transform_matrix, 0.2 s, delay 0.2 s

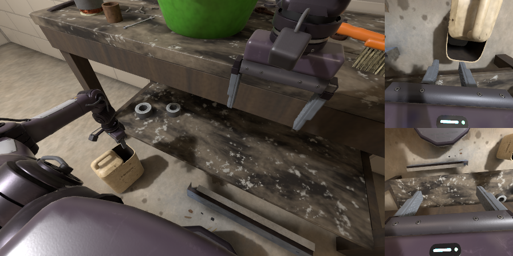R 375 24 862, 0 0 -100, 0 100 0, 110. L 372 568 390, 0 0 -100, 18 98 0, 40. Head 28 50. Camera 122 38 1074, 57 30 -77, 46 -89 0
right matrix: -1.000 0.001 -0.002 0.375 0.001 1.000 -0.002 0.024 0.002 -0.002 -1.000 0.862; gripper: 0.110
left matrix: -0.984 0.176 -0.003 0.372 0.176 0.984 0.001 0.568 0.003 0.001 -1.000 0.390; gripper: 0.040
head: 0.482 0.875

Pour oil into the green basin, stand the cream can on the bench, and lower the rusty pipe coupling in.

right matrix: -1.000 0.001 -0.001 0.375 0.001 1.000 -0.001 0.023 0.001 -0.001 -1.000 0.854
left matrix: -0.984 0.176 -0.003 0.372 0.176 0.984 0.001 0.568 0.003 0.000 -1.000 0.381
